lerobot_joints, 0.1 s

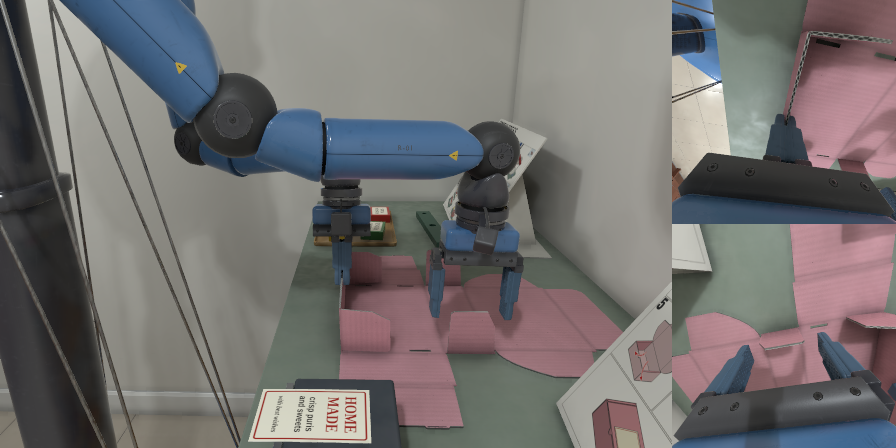R joints -10 34 54 0 -89 -81, 610 -118 77, -3 0 -100, -100 -2 3, 90. L joints -27 4 95 9 -94 -61, 421 8 66, 1 -17 -98, 100 2 1, 3. Torso joints 819. Base. Camera 458 -738 401, -6 95 -31, 100 6 -1
{"right_j1.pos": -10.3, "right_j2.pos": 33.6, "right_j3.pos": 53.7, "right_j4.pos": 0.3, "right_j5.pos": -89.2, "right_j6.pos": -81.1, "right_grip.pos": 96, "left_j1.pos": -26.5, "left_j2.pos": 3.7, "left_j3.pos": 95.0, "left_j4.pos": 8.7, "left_j5.pos": -93.8, "left_j6.pos": -61.3, "left_grip.pos": 3, "t1.pos": 819.4, "forward.pos": 0.0, "left.pos": 0.0, "turn_left.pos": 0.0}

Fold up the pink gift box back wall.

{"right_j1.pos": -10.3, "right_j2.pos": 35.2, "right_j3.pos": 45.5, "right_j4.pos": 0.3, "right_j5.pos": -82.1, "right_j6.pos": -81.1, "right_grip.pos": 96, "left_j1.pos": -26.4, "left_j2.pos": 3.9, "left_j3.pos": 93.6, "left_j4.pos": 8.9, "left_j5.pos": -93.1, "left_j6.pos": -61.4, "left_grip.pos": 0, "t1.pos": 818.8, "forward.pos": -0.1, "left.pos": 0.0, "turn_left.pos": 0.0}
